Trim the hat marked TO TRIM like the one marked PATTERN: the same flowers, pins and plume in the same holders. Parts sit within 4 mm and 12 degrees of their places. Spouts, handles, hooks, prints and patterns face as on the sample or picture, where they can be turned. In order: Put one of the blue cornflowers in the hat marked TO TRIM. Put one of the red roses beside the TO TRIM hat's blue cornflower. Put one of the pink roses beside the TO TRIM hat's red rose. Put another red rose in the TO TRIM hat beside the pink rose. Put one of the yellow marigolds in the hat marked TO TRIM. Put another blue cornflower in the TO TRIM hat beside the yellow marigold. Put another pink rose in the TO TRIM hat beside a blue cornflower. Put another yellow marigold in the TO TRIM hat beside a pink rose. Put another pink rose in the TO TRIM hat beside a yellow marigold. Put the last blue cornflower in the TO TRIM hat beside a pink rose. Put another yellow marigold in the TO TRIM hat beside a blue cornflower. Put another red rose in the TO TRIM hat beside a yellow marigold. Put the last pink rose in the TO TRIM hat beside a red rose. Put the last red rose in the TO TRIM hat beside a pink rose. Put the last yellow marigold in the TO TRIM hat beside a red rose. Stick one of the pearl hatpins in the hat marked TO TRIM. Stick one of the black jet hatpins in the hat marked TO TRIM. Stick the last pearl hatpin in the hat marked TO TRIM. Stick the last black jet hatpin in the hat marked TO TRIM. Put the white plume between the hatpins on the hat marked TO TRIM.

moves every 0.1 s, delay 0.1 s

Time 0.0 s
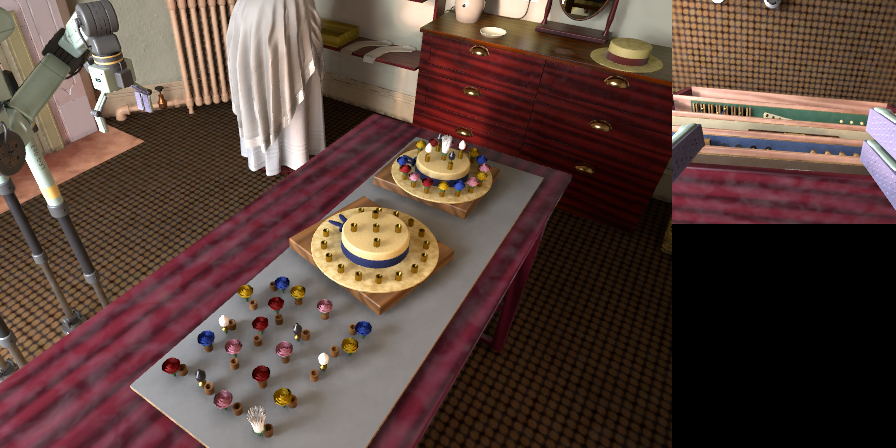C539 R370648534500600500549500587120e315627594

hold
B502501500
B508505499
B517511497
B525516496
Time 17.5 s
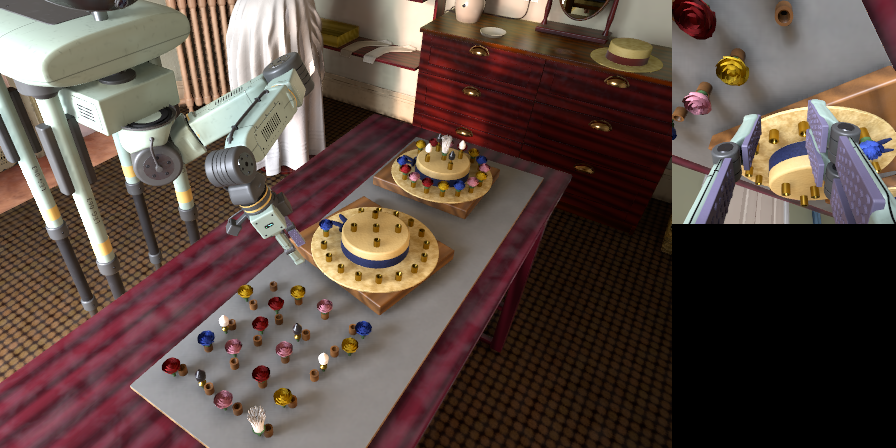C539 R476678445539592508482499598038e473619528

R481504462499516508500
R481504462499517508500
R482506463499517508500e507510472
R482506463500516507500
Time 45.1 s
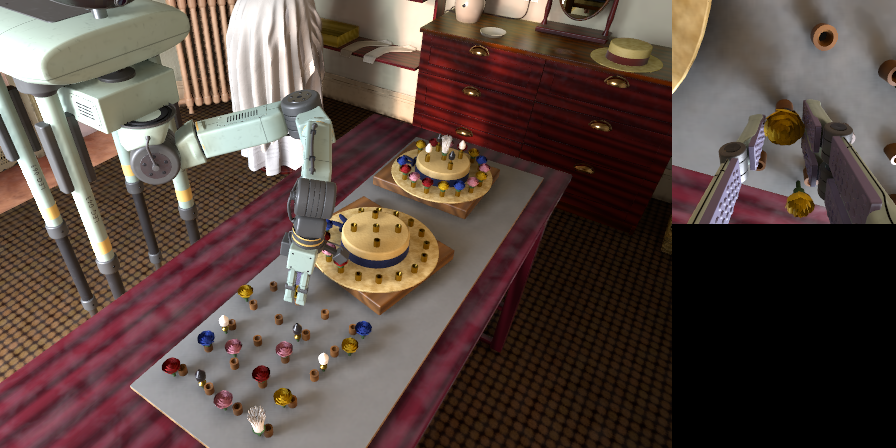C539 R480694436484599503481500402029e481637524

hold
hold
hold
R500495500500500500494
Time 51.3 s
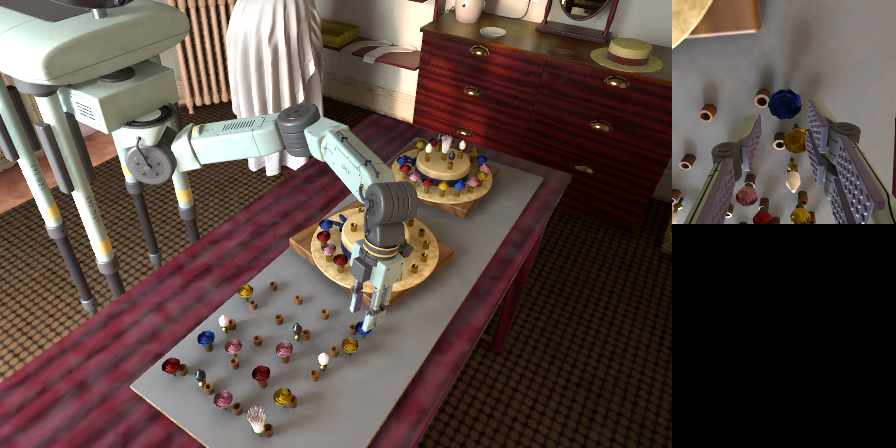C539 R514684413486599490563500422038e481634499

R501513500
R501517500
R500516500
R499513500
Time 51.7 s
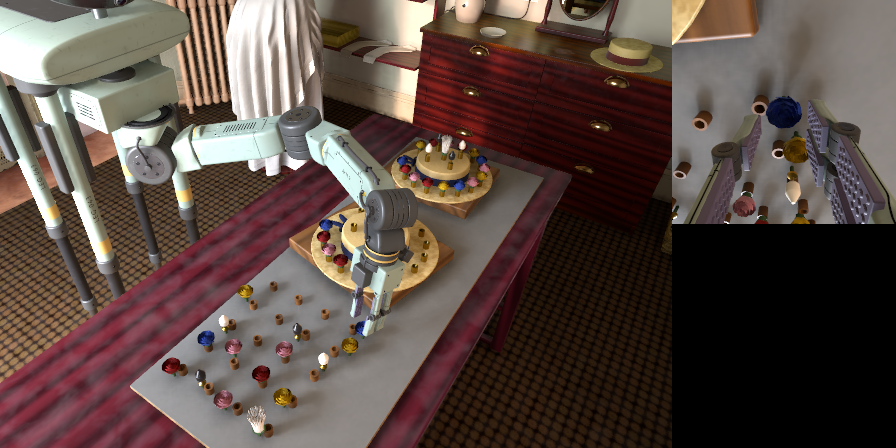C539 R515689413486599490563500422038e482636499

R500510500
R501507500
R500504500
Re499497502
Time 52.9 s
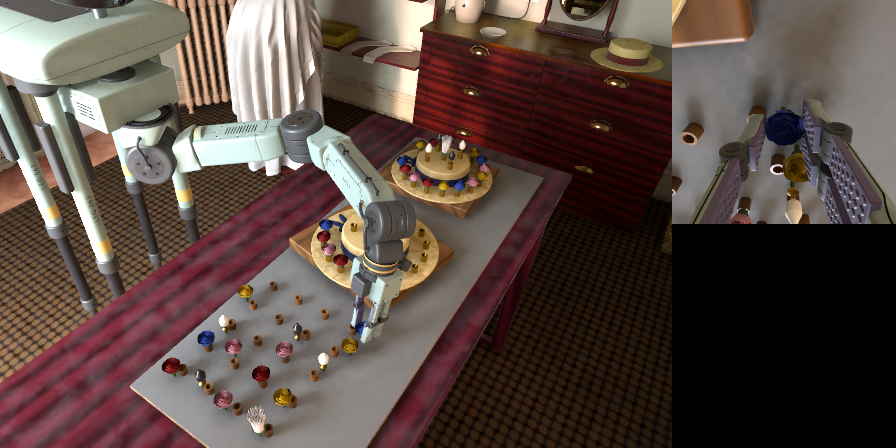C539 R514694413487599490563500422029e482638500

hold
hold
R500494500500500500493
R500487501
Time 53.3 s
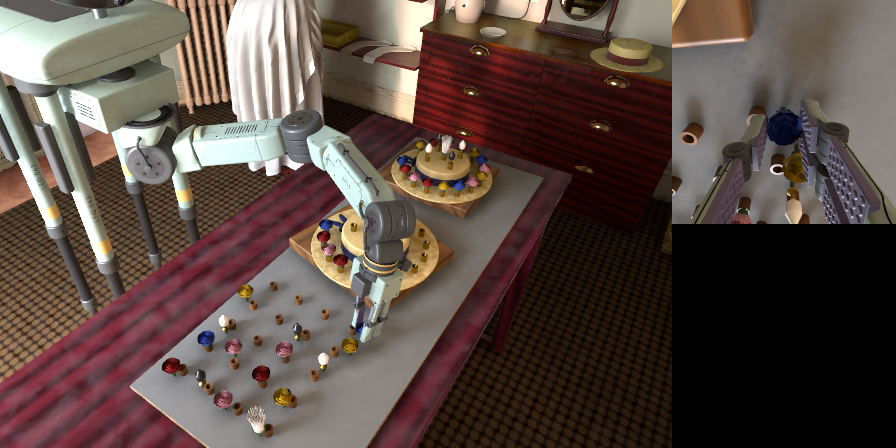C539 R514694413487599490563500422026e482638500

R502477506500501500500
R505470514500502500500e497484508
R509470528500504500500e497484519
R512473540500505500500e498487528
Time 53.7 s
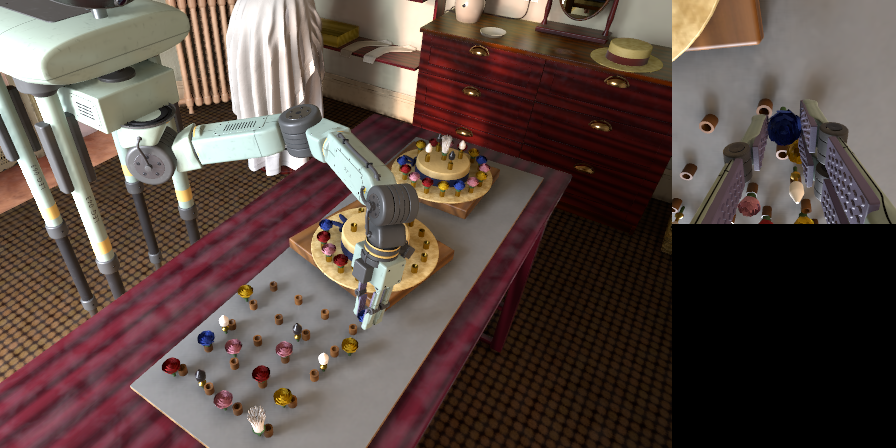C539 R515685416487599490561500421025e481634501

R514479545500505501500e498491531
R514484545500505500500e498493529
R512490538501505500500e497496524
R510494531501504500500e497498519
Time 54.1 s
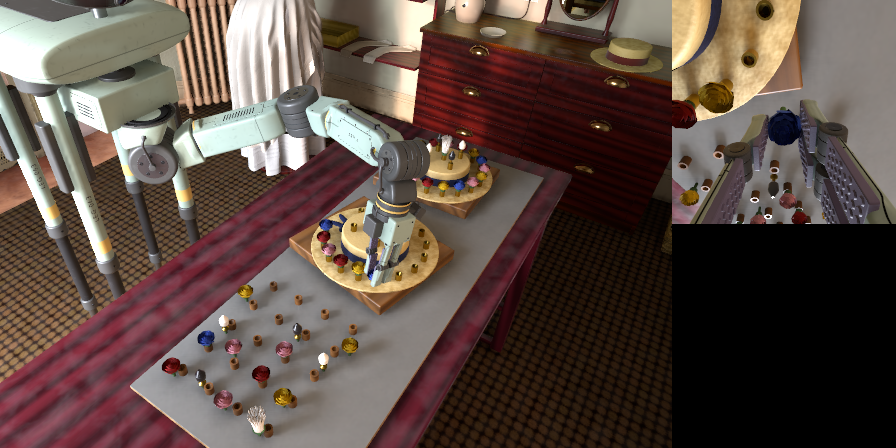C539 R521675437486599490555499416025e480629517

R507499520500503500500
R503503511
R501503505501501501500
hold
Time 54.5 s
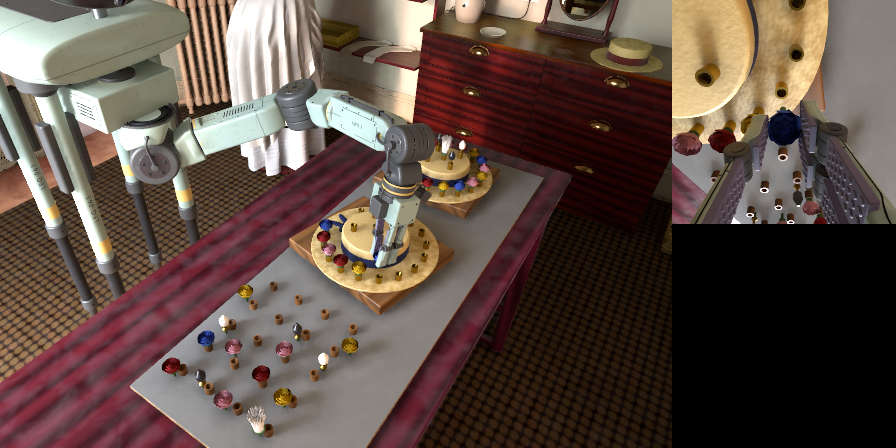C539 R524674444486599491551500414025e479630521

hold
R501507499500500499500
R501513499
R500515500
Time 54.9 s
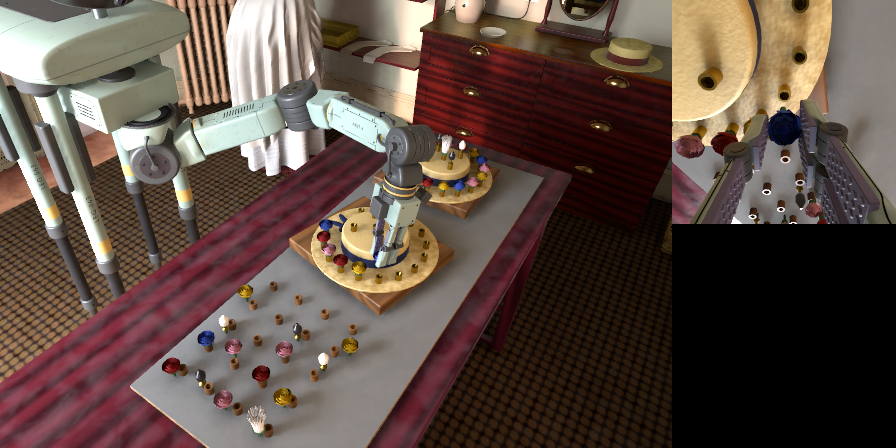C539 R524676444486599492551500414025e480631521

R499513500
R500510500
R501508500
R500507500e500500501
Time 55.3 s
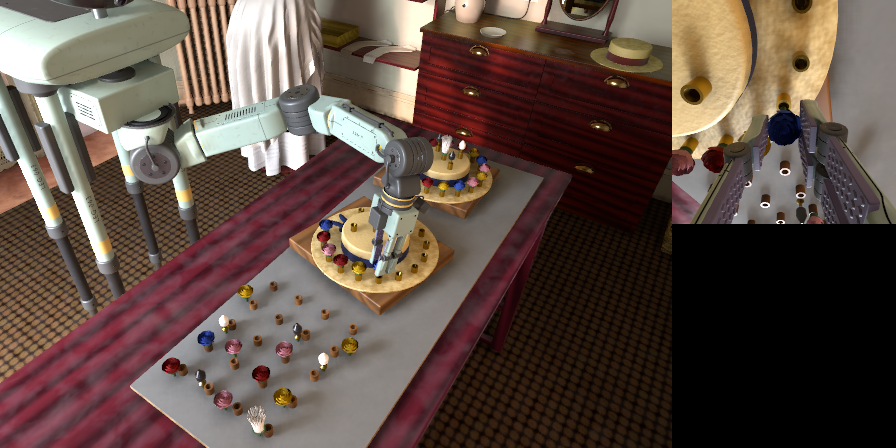C539 R524681444486599492551500414025e480634522

R500507500
R500505501
R500505500
R500504500
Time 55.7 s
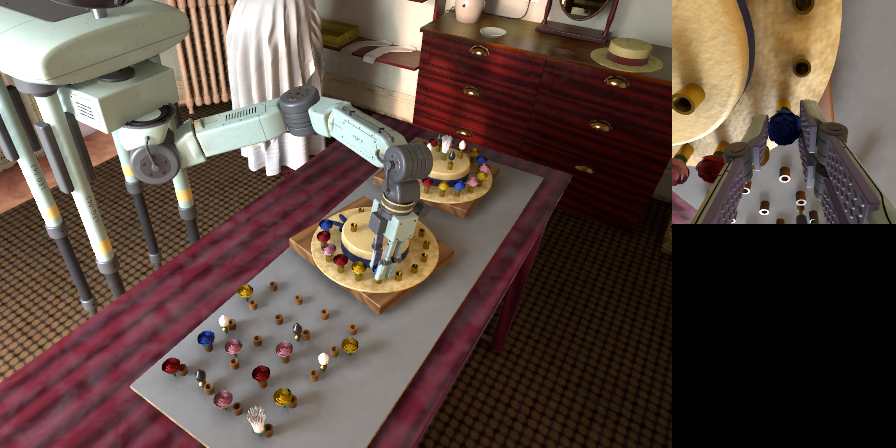C539 R524684444486599492551500414025e480634522

hold
hold
R500501500500500500513
hold
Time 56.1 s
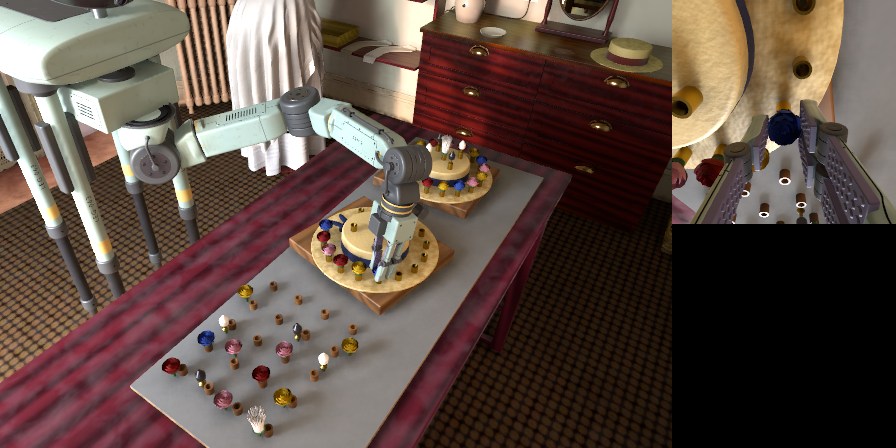C539 R524685444486599492551500414025e480635523

hold
hold
R500500500
hold
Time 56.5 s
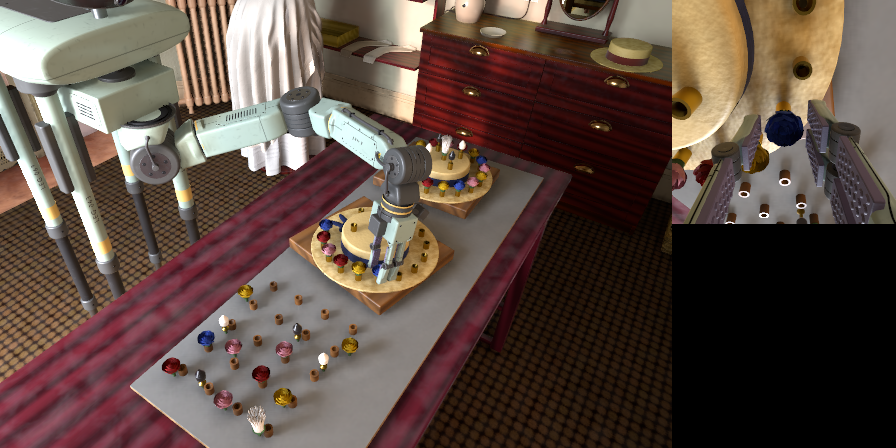C539 R524685444486599492551500414038e480635523

R500497500
R500492500
R499481499
R498470498e496485496
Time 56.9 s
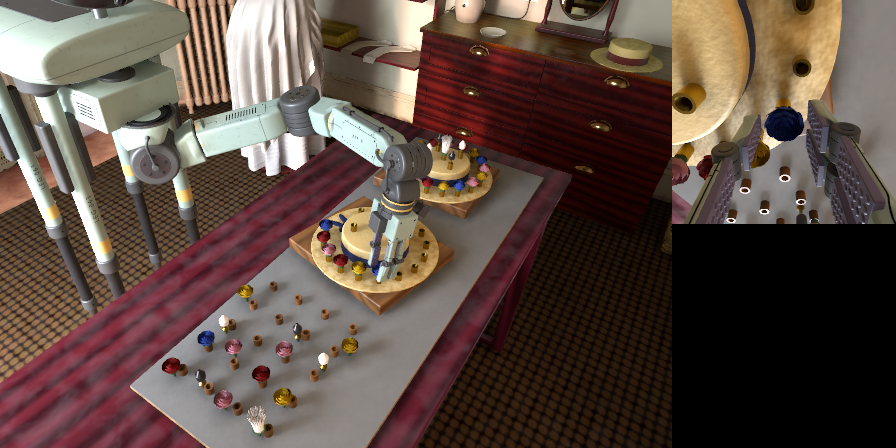C539 R524681444486599491551500414038e480633522

R490469491e496482492
R475478478e497487491
R465491468e499492488
R461501464500499501500e500496486
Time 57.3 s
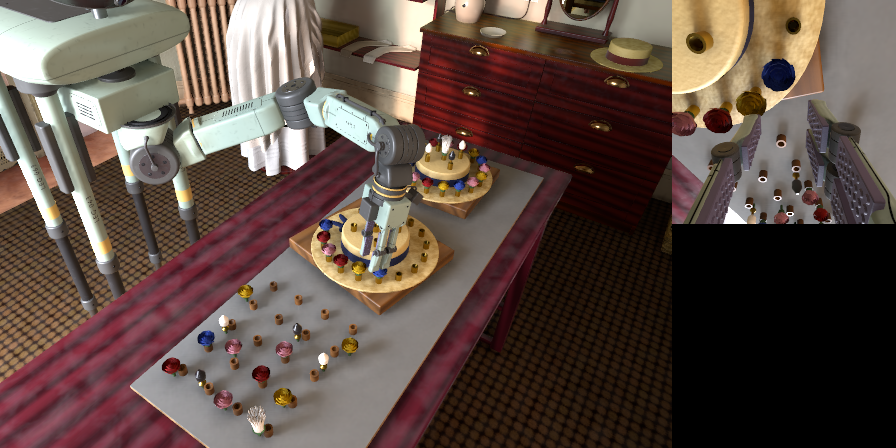C539 R515671436486599492551500414038e479627518

R461507464e501499485
R461510464e501500483
R461511465e501501481
R461511465e501502479
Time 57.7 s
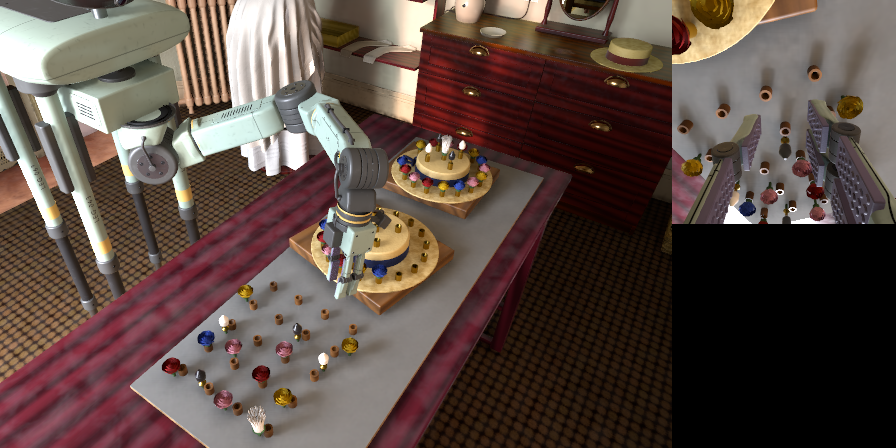C539 R500675422485599492552500414038e479627513

R462511466500499500500e500501477
R463511466e499502476
R466511469e499503476
R472512475e499504480
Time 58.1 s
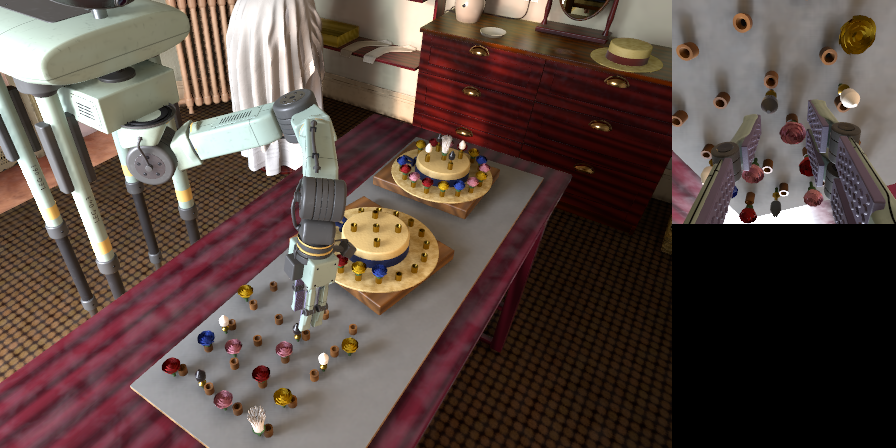C539 R482680405486599492552500415038e479628499

R481511483e499503486
R489509490
R495506495
hold
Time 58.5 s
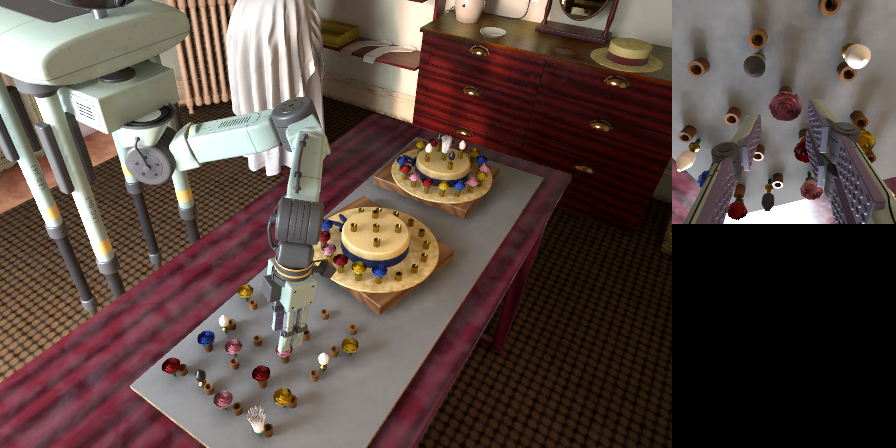C539 R476684400486599492553500415038e479629495

hold
hold
hold
R500506499
R500512499
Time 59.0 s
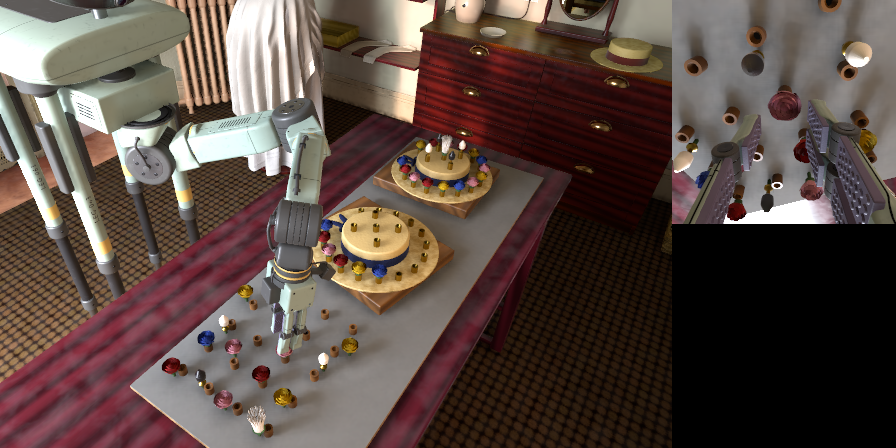C539 R476685399486599491553500415038e479630495

R499516500
R500516500
R500513500
R500510500
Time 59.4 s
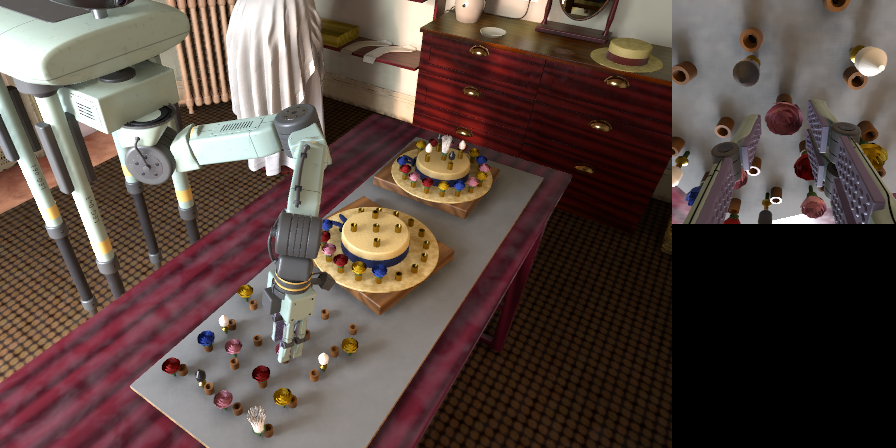C539 R476691399486599492553500415038e480632495

R500507500
R500504500e500499501
Re499496501
hold
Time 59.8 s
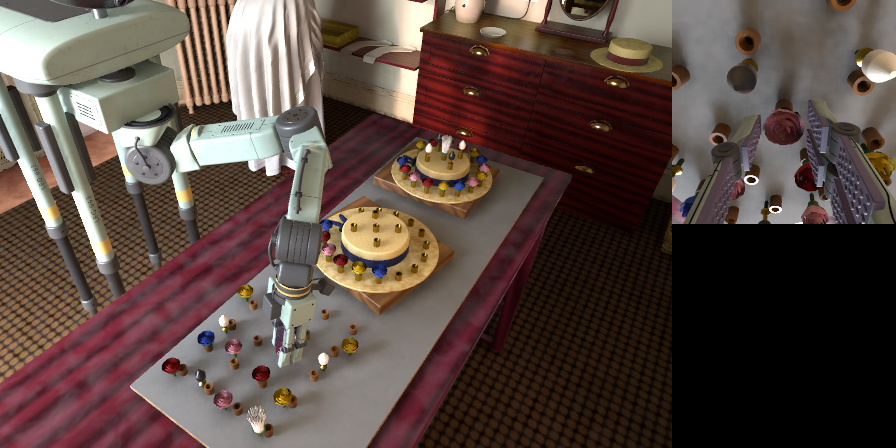C539 R476694399486599491553500415038e481634495

R500500500
R500500500500499500484
hold
hold
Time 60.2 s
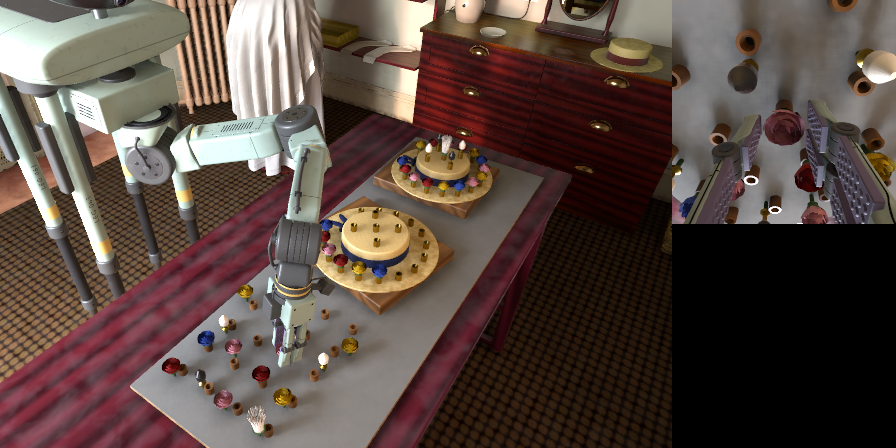C539 R476694399486599491553500415033e480633495

hold
hold
hold
hold
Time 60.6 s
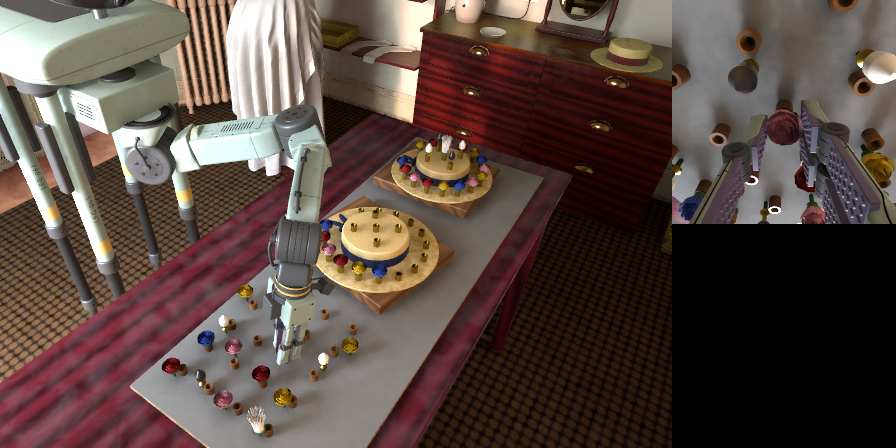C539 R476694399486599491553500415026e480633495

hold
R500495500500500500495
R501488500
R503476502
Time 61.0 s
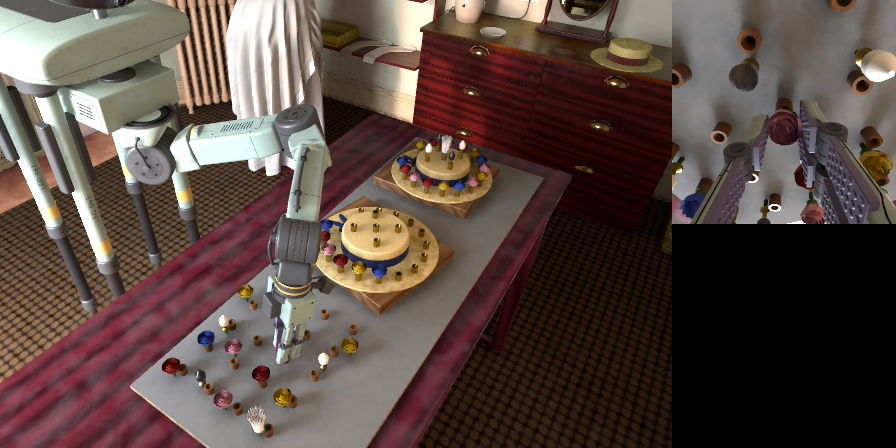C539 R476691399486599491553500415025e480632495

R508468507
R519468515e498487512
R530472523e499489518
R538479529e500493523
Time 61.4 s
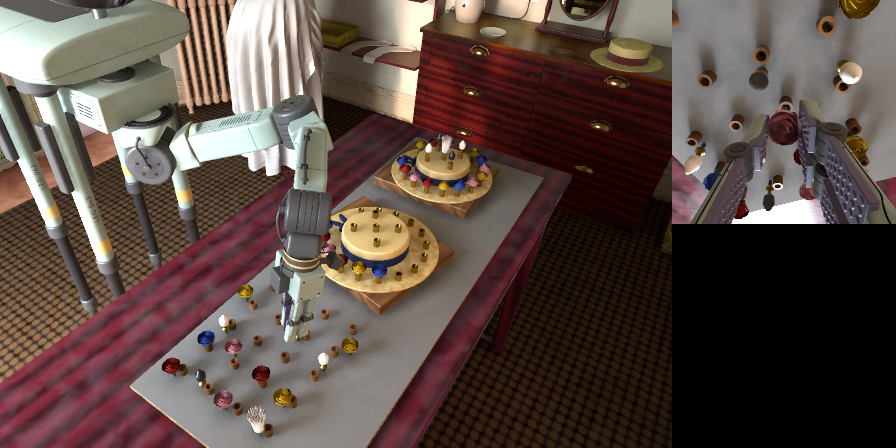C539 R482679404486599491553500415025e480628498

R539487531e500496522
R540492532e501501521
R541494531e501503517
R542494532e500501516
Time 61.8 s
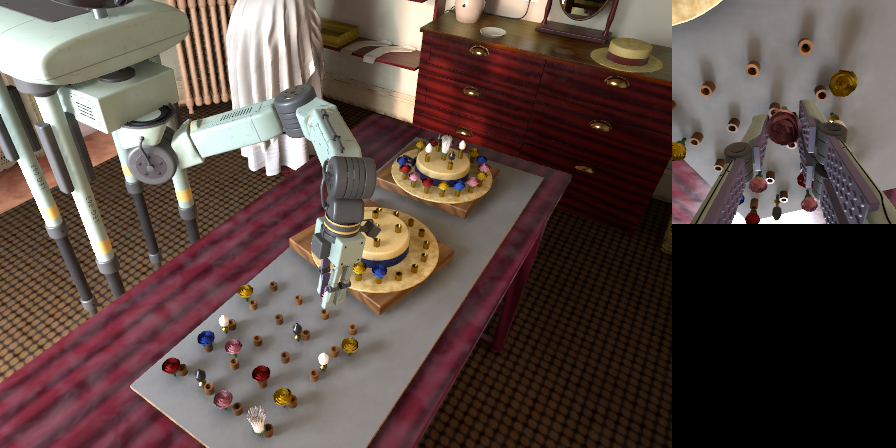C539 R501673420485599491553500415024e480627509

R541494532e500501513
R540494532e499500512
R542494532e499500508
R542496532e500502505
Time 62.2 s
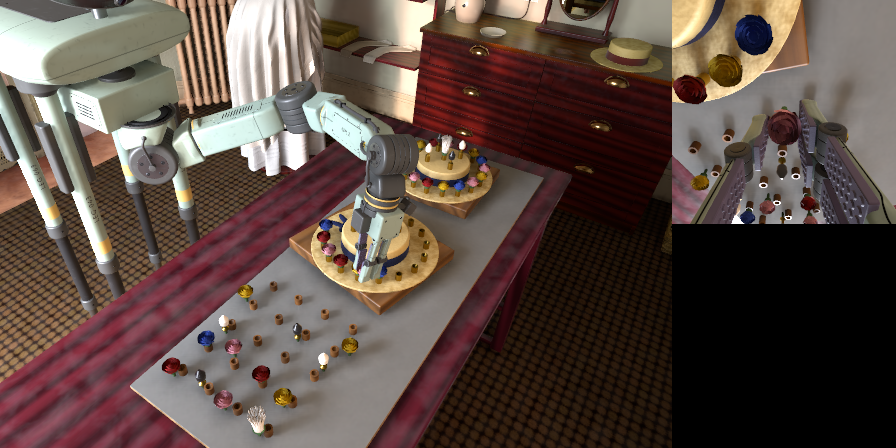C539 R519671434485598491553500415024e480627514

R539499531e501504502
R532505525e501505501
R525509519e502506500
R514511510e501505501
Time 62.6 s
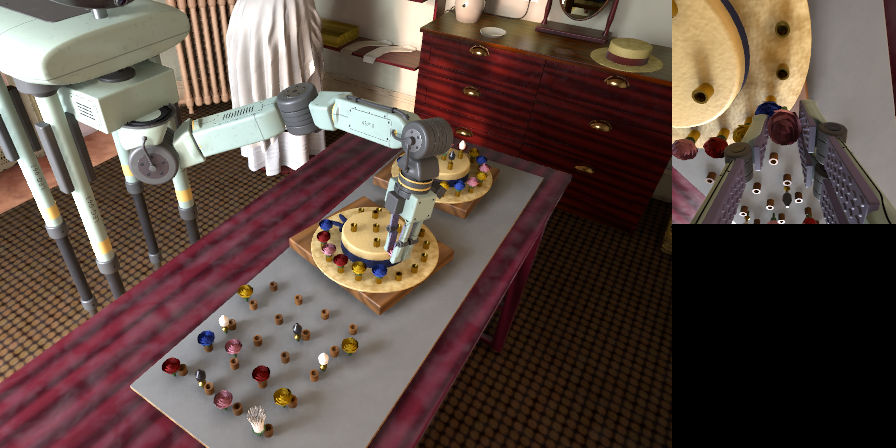C539 R532672445485598491553500415024e480629514

R505510504
hold
R500501500
hold
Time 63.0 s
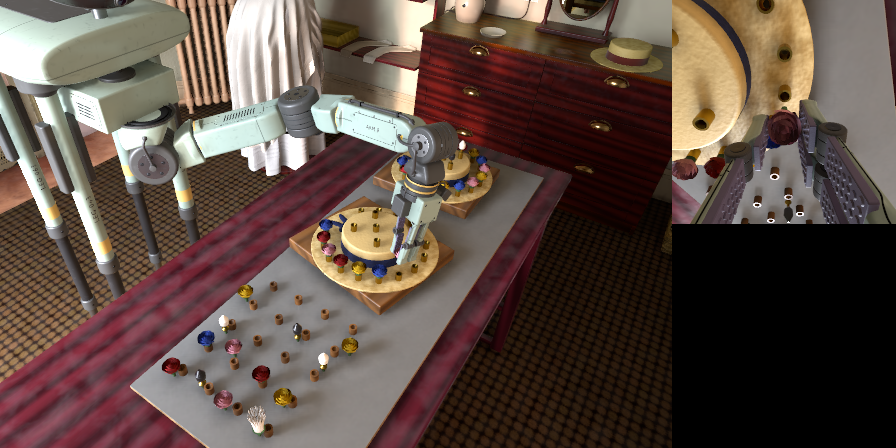C539 R535675447486599491553500415024e480631515

hold
R500506500
R500513500
R500515500
R500513499
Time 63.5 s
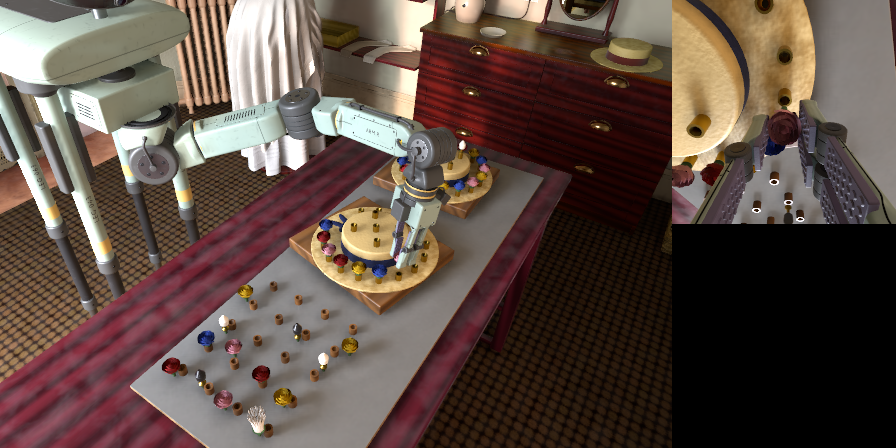C539 R535678447486599491553500415024e481632515

R499511499
R500508500
R500507501
R500507501
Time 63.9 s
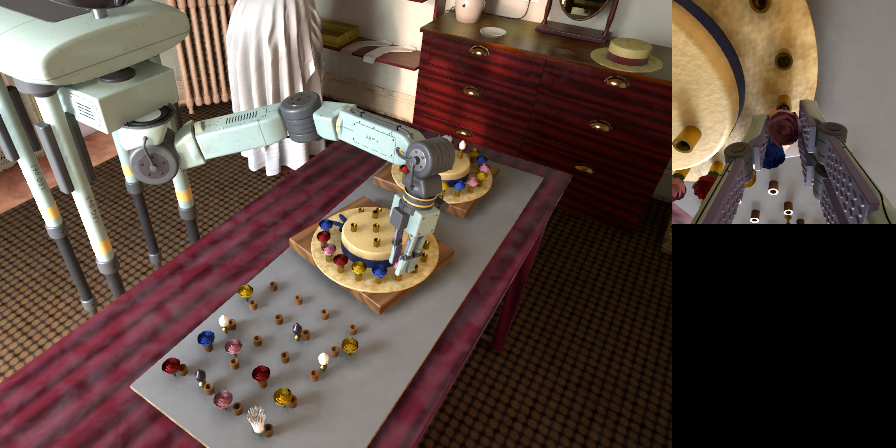C539 R534683447486599491553500415024e481635517

R500506500
R500505500
R500504500
hold
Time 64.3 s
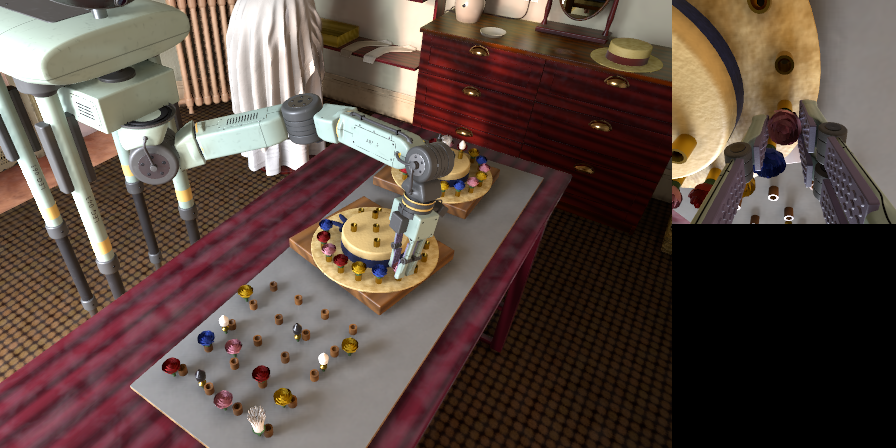C539 R534685447486599491553500415024e482636517

R500501500
hold
hold
R500501500500500500514
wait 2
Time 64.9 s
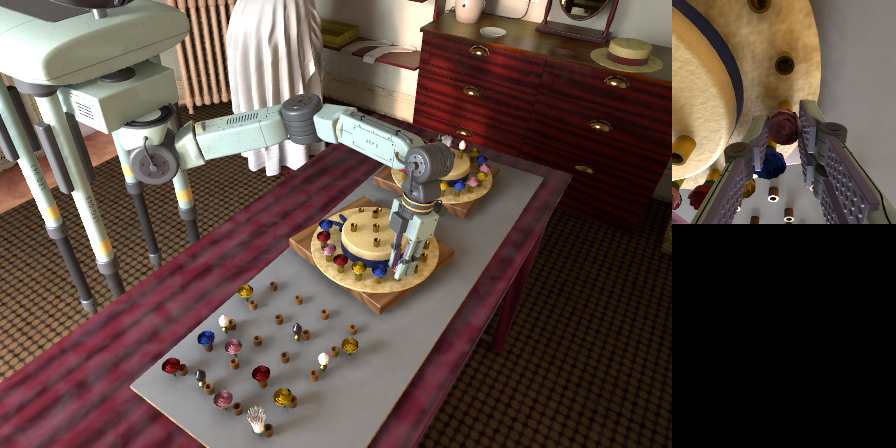C539 R534685447486599491553500415026e482637517

hold
hold
hold
R500497500
R500492500e499493498
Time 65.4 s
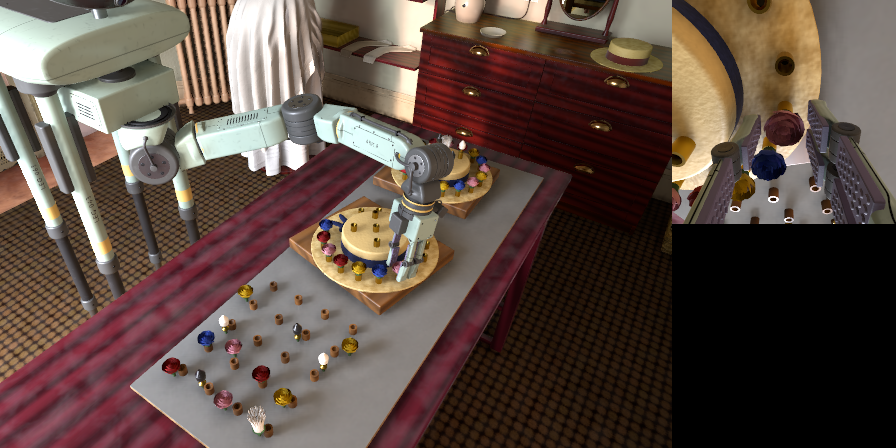C539 R534686447486599491553500415039e482637517

R499485497e498488495
R496477492
R489479483
R481488470
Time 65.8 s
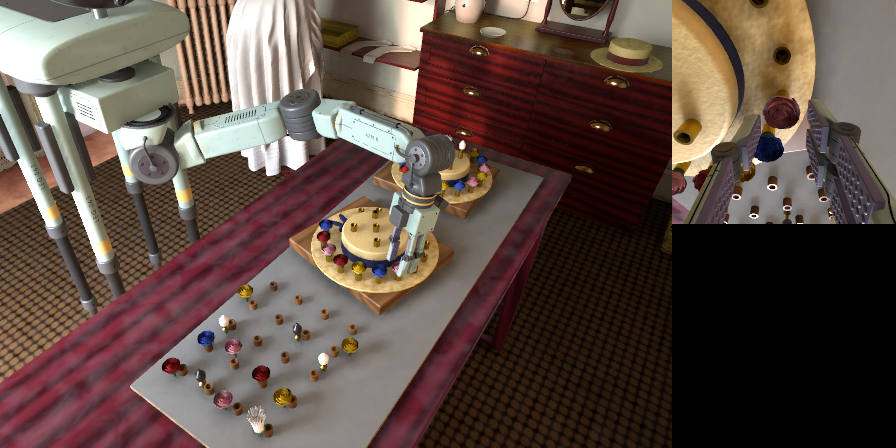C539 R534679445486599491553500415039e481633515

R475497461e500497481
R474502459500499500500e500498480
R474505460e500500479
R475507460e499502477
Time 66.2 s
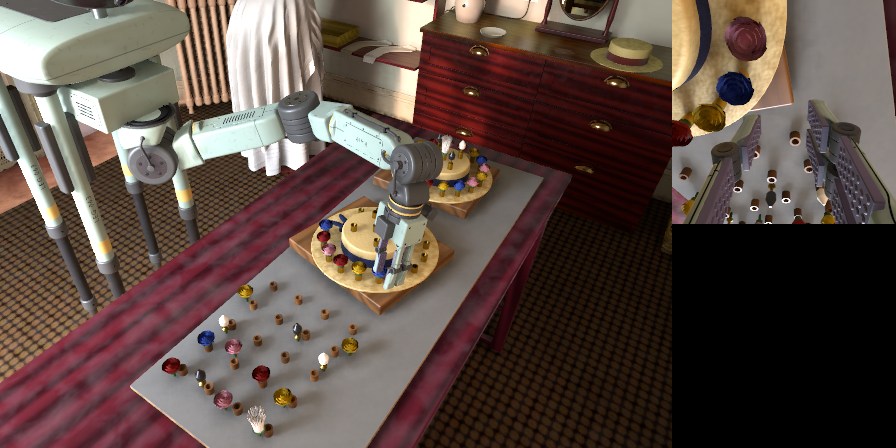C539 R523677428486599491554500416039e481631505

R475508460e499503475
R475508461e498503475
R478509465499499500500e498502478
R483509472
